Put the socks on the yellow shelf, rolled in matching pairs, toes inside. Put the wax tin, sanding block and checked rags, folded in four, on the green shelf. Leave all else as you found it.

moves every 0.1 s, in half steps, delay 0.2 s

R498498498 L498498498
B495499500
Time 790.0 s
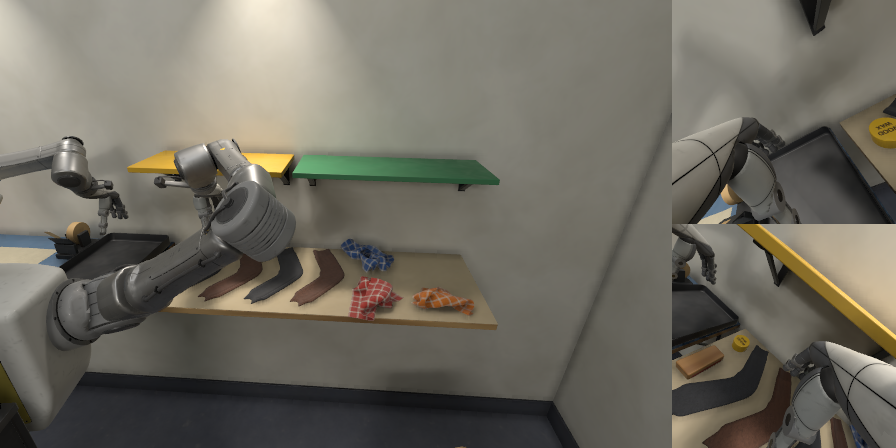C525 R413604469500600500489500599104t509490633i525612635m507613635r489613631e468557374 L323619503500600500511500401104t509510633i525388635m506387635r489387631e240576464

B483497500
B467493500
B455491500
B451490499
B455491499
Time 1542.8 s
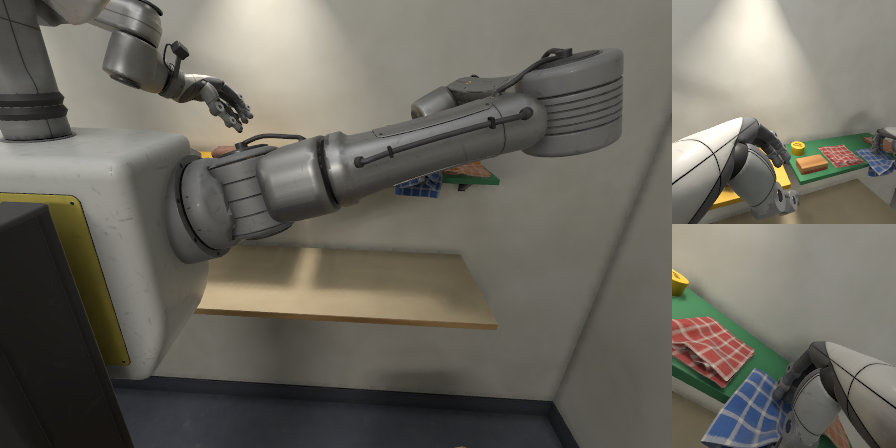C525 R556560477511594533516466593064t507477628i524556635m506560635r489562632e565509353 L447530453565575514493524403041t514478634i525420635m507420635r489420631e333465424

hold
hold
hold
hold
hold
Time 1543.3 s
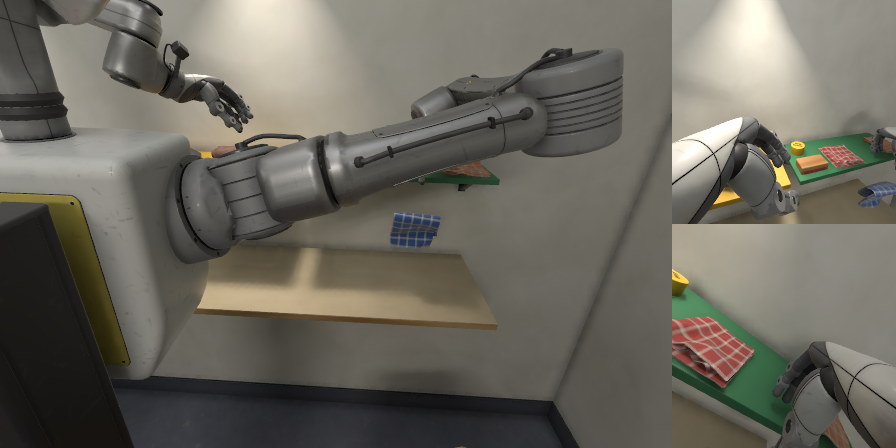C525 R556560477511594533516466593065t507477628i525558635m506560635r489562632e565509353 L447530453565575514493524403041t514478634i525420635m507420635r489420631e333465424

hold
hold
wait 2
B495500500
B483500500
B467500501
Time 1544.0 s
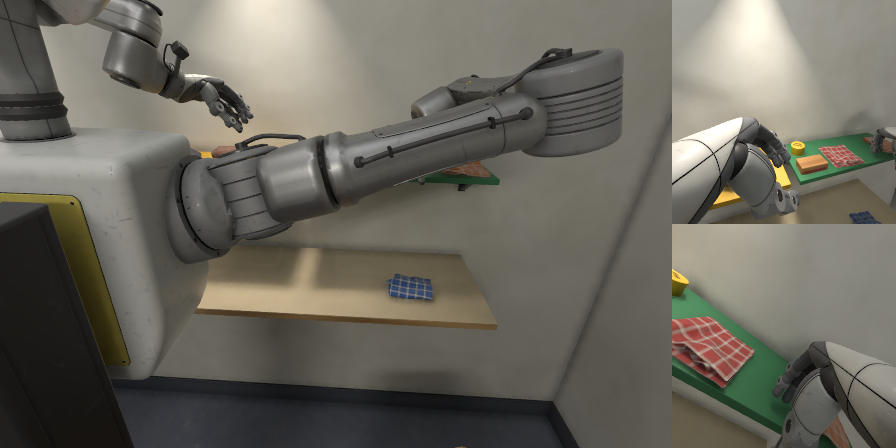C525 R556561477511594532516466593065t507477628i525558635m506560635r489562632e565509352 L447530452565575514493524403041t514478634i525420635m507420635r489420631e333465424

B454500501
B447501501
B447501501
B455500501
B468500501
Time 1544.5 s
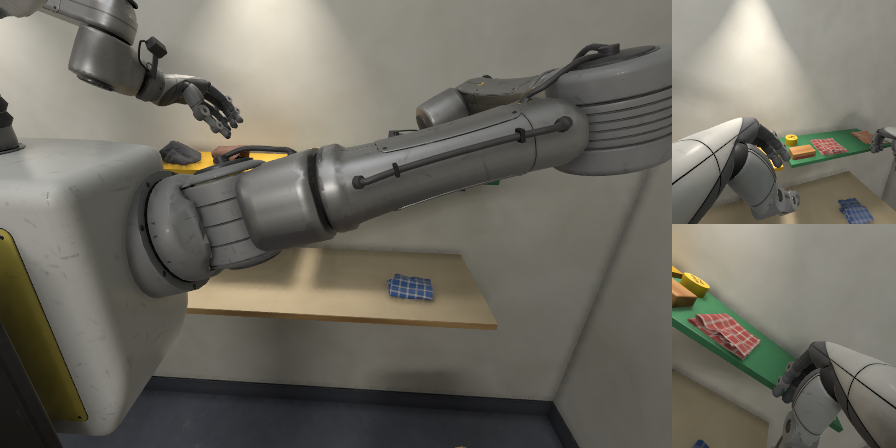C525 R554559452511594533516465592065t507477628i525558635m506560635r489562632e563509329 L445529427565574515493525403041t514478634i525420635m507420635r489420631e331465400

B485500500
hold
hold
hold
hold
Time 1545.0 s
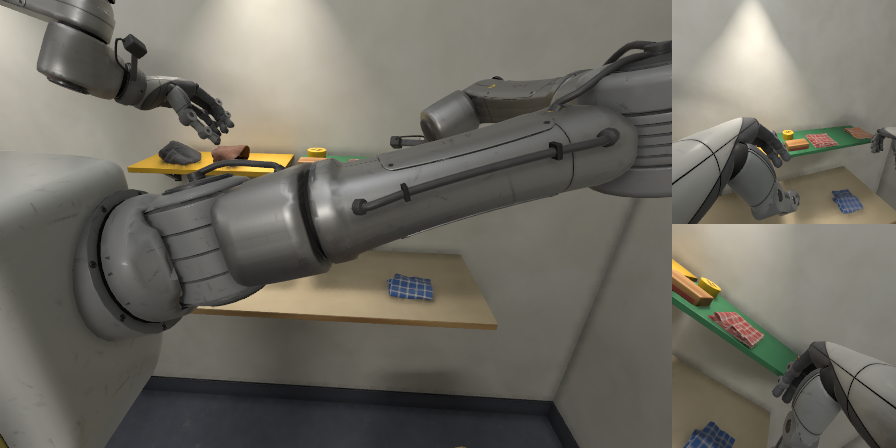C525 R554561446511594532516466593065t507477628i525558635m506560635r489562632e563509322 L444530422565575514493524403041t514478634i525420635m507420635r489420631e330466392

hold
hold
hold
hold
hold
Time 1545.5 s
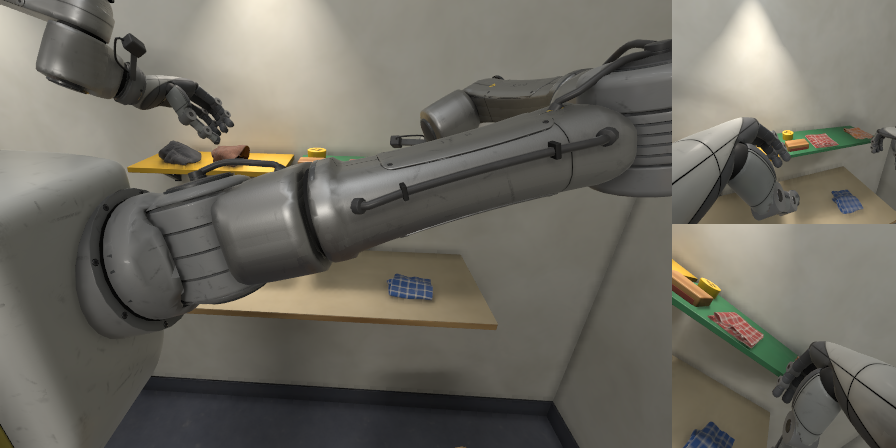C525 R554560445511594533516466593065t507477628i525558635m506560635r489562632e563509321 L444529420565575514493525403041t514478634i525420635m507420635r489420631e330465392

hold
R497496495 L497498493
R497502495e501508504 L497504493e504508503
R496512497e501516504 L496512497e502516502
R498522500e501526504 L498522500e502526502
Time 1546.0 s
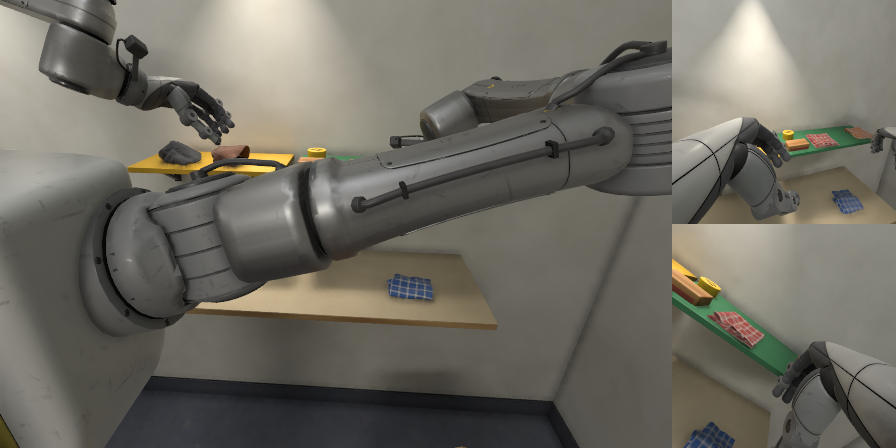C525 R554561445511594533516466593065t507477628i525558635m506560635r489562632e563509321 L444530420565574514493524403041t514478634i525420635m507420635r489420631e330466392

R498528500e501534504 L498530500e502534502
R496536497e501540504 L496538499e502542502
R496542497e501544504 L496544497e503546505
R496550497e501546506 L497550495e507548508
R498552498e501546506 L496552497e506548509
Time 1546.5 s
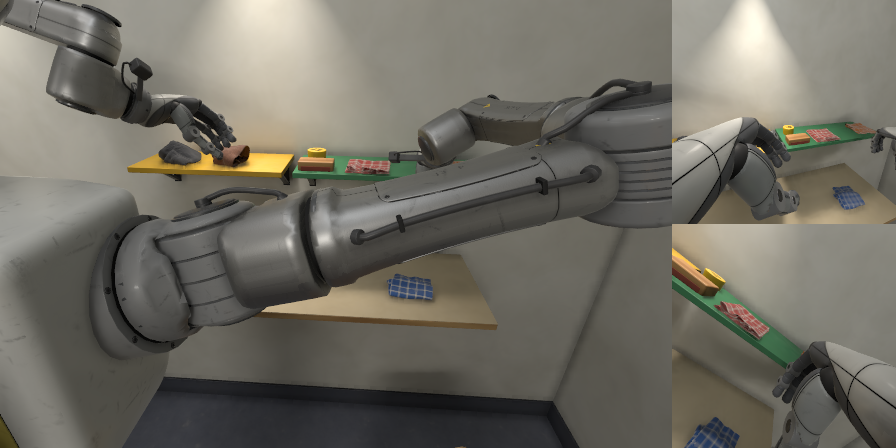C525 R554570446511594533516466593065t507477628i525558635m506560635r489562632e563518322 L444539421565575514493524403041t514478634i525420635m507420635r489420631e330475392

R498544498e501544504 L498546498e503546507
R496538497e501544504 L498540498e504544503
R496536497e501544504 L496540497e502544502
R496540497e501544504 L495542497e502544502
R498538498e501544504 L496538497e502542502
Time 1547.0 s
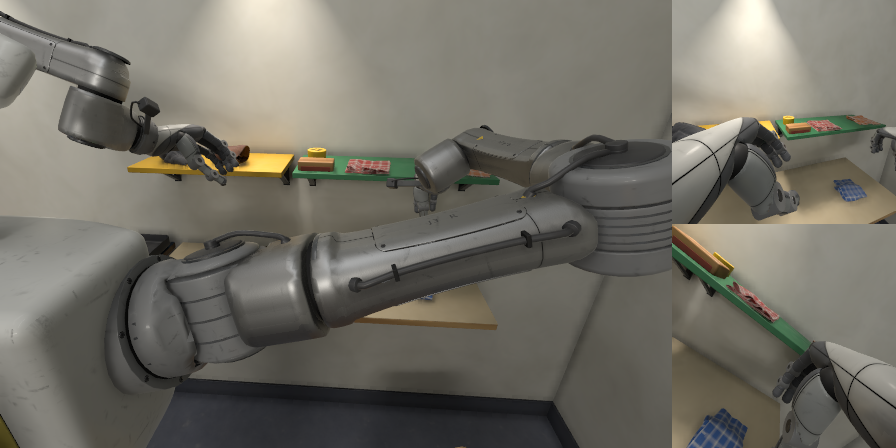C525 R554583446511594533516466593065t507477628i525558635m506560635r489562632e563530322 L444552421565575514493524403041t514478634i525420635m507420635r489420631e331487393

R498540500e501542504 L498540498e504544503
R498538498e501542504 L498538498e502542502
R496536497e501542504 L496538497e502542502
R496536497e501542504 L496536497e502542500
R496540497e501544504 L496540497e504544503
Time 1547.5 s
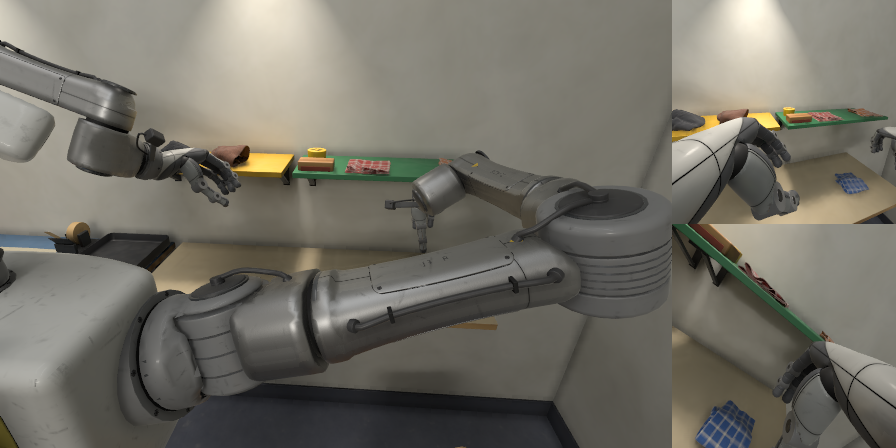C525 R554594446511594533516466593065t507477628i525558635m506560635r489562632e563541322 L444563421565575514493524403041t514478634i525420635m507420635r489420631e331498393

R498538498e501544504 L498540500e502544502
R498540500e501544504 L498542500e504544503
R498538500e501544504 L498540498e502544502
R496540497e501544504 L496540497e502544502
R496540497e501544504 L496542497e502544502
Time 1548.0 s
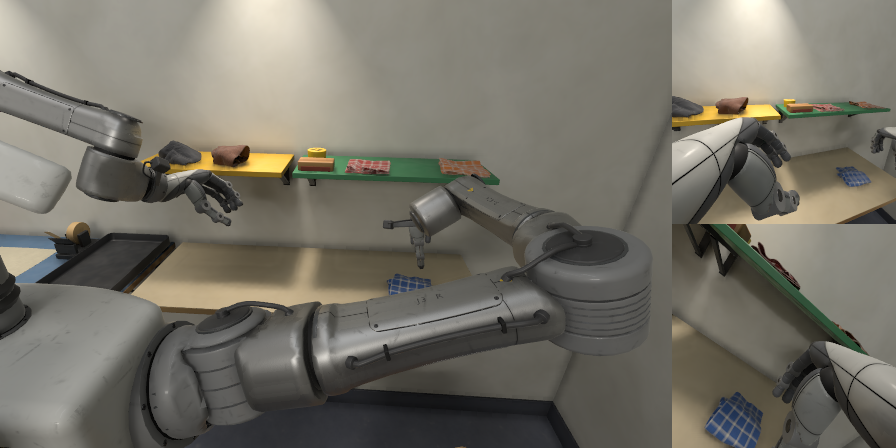C525 R554605446511594533516466593065t507477628i525558635m506560635r489562632e563552322 L444574421565575514493524403041t514478634i525420635m507420635r489420631e331509393

R498540498e501544504 L496542497e504544503
R498540498e501544504 L498540498e504544503
R498538498e501544504 L498538498e502544502
R498538498e501544504 L498540498e502544502
R498538498e501544504 L496540497e502544502
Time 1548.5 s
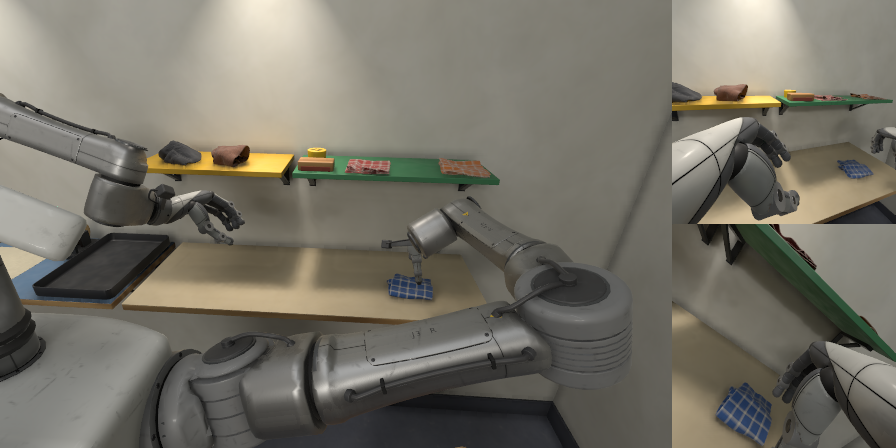C525 R554617445511594533516466593065t507477628i525558635m506560635r489562632e563563322 L444586421565575514493524403041t514478634i525420635m507420635r489420631e331520393

R496540497e501544504 L496542497e502544502
R496538497e501544504 L498540498e502542500
R498538500e501544504 L498538498e502542500
R498536500e501544504 L498536498e500542500
R498530498e500542502 L496530499e499540496
